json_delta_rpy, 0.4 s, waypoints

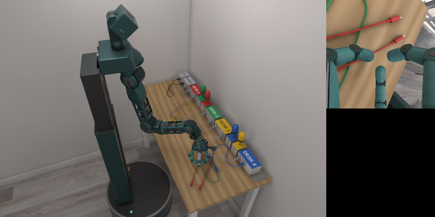R 378 -287 70, -18 -54 -82, -96 -10 28, 24, tips 0 -20 137, 18 10 137, -18 10 136. Base. Camera 60 -1094 1287, 11 74 -67, 98 -19 -4

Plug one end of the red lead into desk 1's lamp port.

{"arm": {"position": {"x": -49.4, "y": -28.7, "z": -7.1}, "rotation": {"roll": -0.2, "pitch": 0.5, "yaw": -11.9}, "thumb": {"thumb_x": 0.0, "thumb_y": -0.1, "thumb_z": 0.0}, "index": {"index_x": 0.0, "index_y": 0.1, "index_z": -0.1}, "middle": {"middle_x": 0.2, "middle_y": -0.4, "middle_z": 0.8}}, "base": {"forward": 0.1, "left": 0.0, "turn_left": 0.0}}
